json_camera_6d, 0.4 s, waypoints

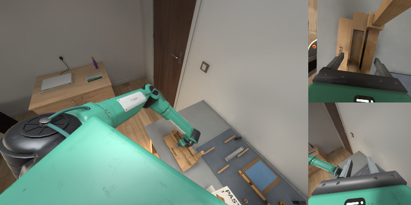R 508 121 234, 11 -41 91, 99 8 -9, 46. L 217 308 846, -9 52 85, 89 -35 30, 97. Base. Head 32 50. Camera 934, 0 -64 -77
{"right": {"position": [0.508, 0.121, 0.234], "rotation": [0.033, -0.909, -0.415, 0.993, 0.078, -0.091], "gripper": 0.046}, "left": {"position": [0.217, 0.308, 0.846], "rotation": [-0.449, -0.784, 0.429, 0.889, -0.347, 0.298], "gripper": 0.097}, "base": [0.000, 0.000, 0.000], "head": [0.562, 0.872]}

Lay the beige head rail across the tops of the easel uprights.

{"right": {"position": [0.511, 0.121, 0.235], "rotation": [0.033, -0.909, -0.415, 0.993, 0.077, -0.091], "gripper": 0.028}, "left": {"position": [0.217, 0.307, 0.845], "rotation": [-0.449, -0.783, 0.430, 0.889, -0.346, 0.299], "gripper": 0.097}, "base": [0.000, 0.000, 0.000], "head": [0.561, 0.872]}
